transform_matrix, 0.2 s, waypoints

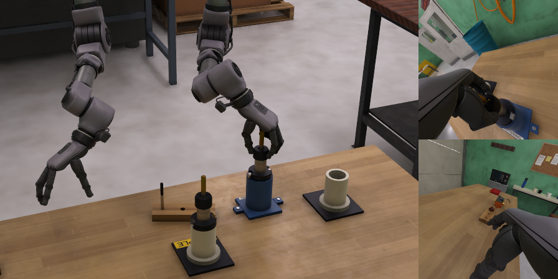R 562 -153 125, 36 9 -93, 49 -86 10, 96, tips 15 -12 123, 26 105 124, 5 106 125, -16 106 122, -40 102 103. L 396 334 181, -1 0 -100, -25 -97 0, 34, tips 15 -22 124, 23 -71 125, 5 -71 125, -11 -40 61, -27 -37 55. Camera 2002 294 1112, -87 -5 -49, -6 100 0
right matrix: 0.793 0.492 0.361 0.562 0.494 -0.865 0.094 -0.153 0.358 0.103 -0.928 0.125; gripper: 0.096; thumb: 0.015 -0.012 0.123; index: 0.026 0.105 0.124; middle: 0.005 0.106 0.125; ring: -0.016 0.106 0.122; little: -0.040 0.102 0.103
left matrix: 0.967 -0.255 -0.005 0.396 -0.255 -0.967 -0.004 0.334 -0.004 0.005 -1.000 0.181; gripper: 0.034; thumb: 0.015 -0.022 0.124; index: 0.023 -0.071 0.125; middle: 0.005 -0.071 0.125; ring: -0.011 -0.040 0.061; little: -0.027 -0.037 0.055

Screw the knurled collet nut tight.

right matrix: 0.792 0.492 0.361 0.562 0.494 -0.865 0.094 -0.152 0.359 0.104 -0.928 0.125
left matrix: 0.723 -0.691 0.001 0.396 -0.691 -0.723 -0.005 0.335 0.005 0.003 -1.000 0.181; gripper: 0.019; thumb: 0.017 -0.040 0.120; index: 0.022 -0.062 0.123; middle: 0.005 -0.062 0.122; ring: -0.011 -0.040 0.059; little: -0.027 -0.037 0.054
